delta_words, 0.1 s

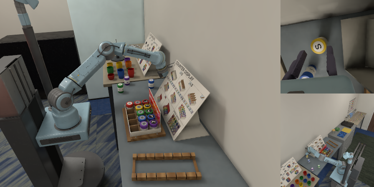R 174 600 1145, 41 91 8, 23 -2 -97, 53. Base. Camera 694, -2 52 85, 100 4 0

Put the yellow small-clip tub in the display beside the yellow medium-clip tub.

R right 1 down 10 tipaway 0
